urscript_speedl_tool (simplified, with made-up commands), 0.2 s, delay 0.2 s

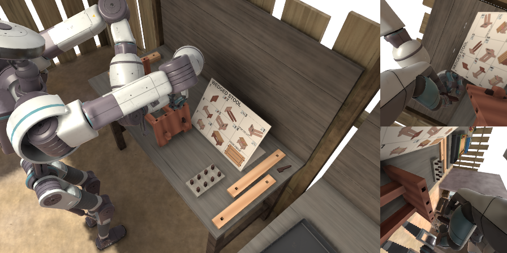R -124 1080 982, -80 47 -38, 49 14 -86, 18, tips 24 31 134, 26 85 135, 9 54 90. L -129 1034 957, 10 69 72, -80 49 -35, 0, tips 21 -46 152, 24 -72 154, 9 -55 79. Base. Camera 1323, 0 79 61, 100 0 0

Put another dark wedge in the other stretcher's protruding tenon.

right: speedl(in_tool([0.001, 0.000, -0.012, 0.00, 0.00, 0.00]), a=5)
right: rq_move(215)
right: set_thumb([0.000, 0.000, 0.000])
right: set_index([0.000, 0.000, 0.000])
right: set_middle([0.000, 0.002, 0.007])
left: speedl(in_tool([0.000, 0.000, 0.000, 0.00, 0.00, 0.00]), a=5)
left: rq_move(255)
left: set_thumb([0.000, 0.000, 0.000])
left: set_index([0.000, 0.000, 0.000])
left: set_middle([0.000, 0.000, 0.000])
set_base([0.000, 0.000, 0.00])
